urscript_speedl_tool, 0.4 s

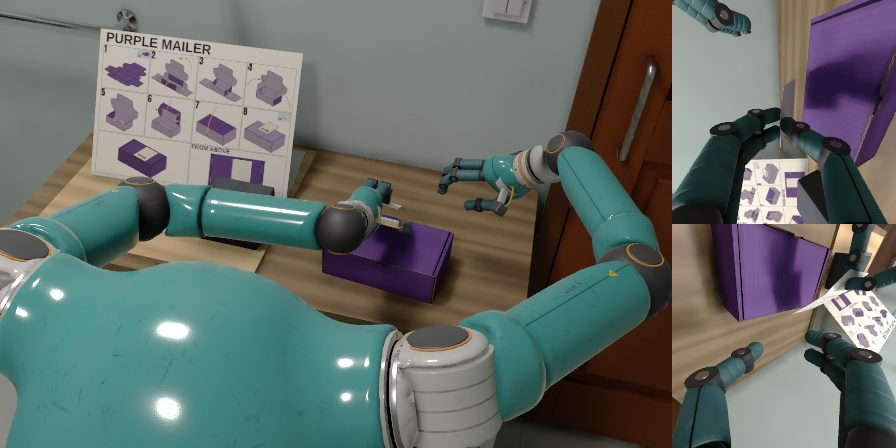R 248 821 1066, -57 69 44, -75 -65 6, 45, tips 0 -32 145, 12 31 147, -12 30 147. L 104 828 1039, 29 46 84, -20 89 -42, 0, tips 0 4 145, 12 -10 146, -12 -9 146. Base. Camera 995, 2 64 76, 100 -4 0

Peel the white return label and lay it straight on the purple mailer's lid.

speedl(in_tool([0.006, 0.003, 0.030, -0.09, 0.09, 0.06]), a=5) # right
rq_move(164) # right
set_thumb([0.000, 0.000, 0.000]) # right
set_index([0.000, 0.000, 0.000]) # right
set_middle([0.000, 0.000, 0.000]) # right
speedl(in_tool([0.045, 0.003, 0.010, 0.02, 0.02, 0.00]), a=5) # left
rq_move(255) # left
set_thumb([0.000, 0.000, 0.000]) # left
set_index([0.000, 0.000, 0.000]) # left
set_middle([0.000, 0.000, 0.000]) # left
set_base([0.000, 0.000, 0.000])
